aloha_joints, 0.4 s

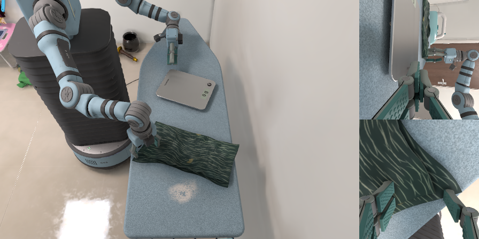R joints 32 64 59 56 -108 30, 325 -591 899, -1 7 -100, -85 -53 -3, 73. L joints 64 -21 8 72 -74 -16, 472 -200 941, -14 -97 -22, -7 -21 98, 0. Torso joints 310. Camera 379 -1061 1735, 8 56 -82, 99 -14 1
[1.117, -0.363, 0.147, 1.254, -1.294, -0.273, 0.00, 0.559, 1.116, 1.024, 0.972, -1.877, 0.529, 0.61, 0.310]

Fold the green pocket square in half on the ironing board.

[1.105, -0.364, 0.173, 1.245, -1.298, -0.259, 0.00, 0.547, 1.123, 1.026, 0.983, -1.870, 0.530, 0.56, 0.310]
